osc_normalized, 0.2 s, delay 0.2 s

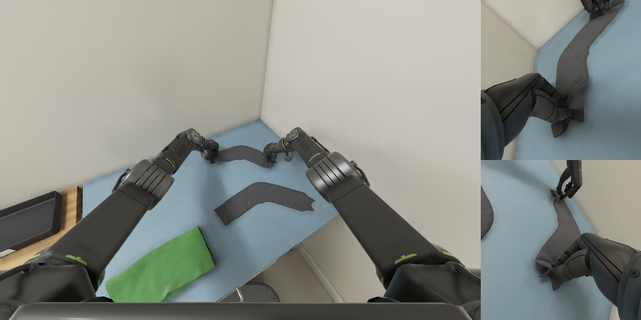R 654 -135 200, 0 0 -100, 49 87 0, 0, tips 12 30 105, 14 43 106, 5 36 63, -8 34 55, -18 33 50. L 682 129 200, 0 0 -100, -76 65 0, 2, tips 12 -26 105, 14 -45 106, 5 -37 62, -8 -34 55, -18 -33 50. Base. Head 0 50. Camera 130 0 833, 64 0 -77, 0 -100 0

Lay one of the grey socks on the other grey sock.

[0.000, 0.000, 0.000, 0.000, 0.000, 0.000, 1.00, 0.006, 0.072, -0.031, 0.014, -0.076, -0.034, 0.000, 0.000, -0.019, 0.000, 0.000, -0.012, -0.001, 0.000, -0.013, 0.000, 0.000, 0.000, 0.000, 0.000, 0.000, 1.00, 0.000, -0.015, 0.001, 0.007, 0.015, -0.007, 0.000, 0.000, 0.000, 0.000, 0.000, 0.000, 0.000, 0.000, 0.000, 0.000, 0.000, 0.000, 0.000, 0.000]
